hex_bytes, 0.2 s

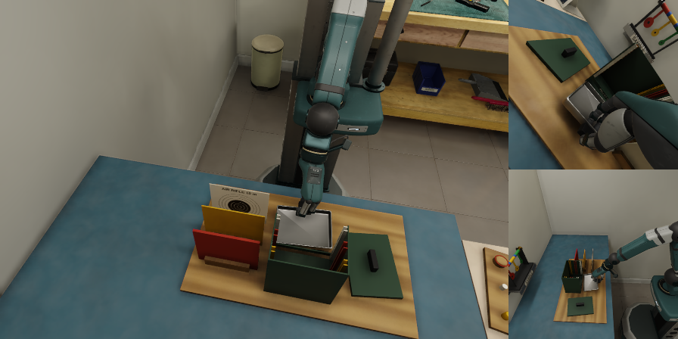R 153 703 482, -13 98 11, -7 10 -99, 16, tips 16 32 126, 23 64 125, 2 63 124. Base. Camera 757, 2 76 65, 100 -3 0

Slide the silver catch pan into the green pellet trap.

81C8058087F8827833FAB800800800800800800800800800800800800
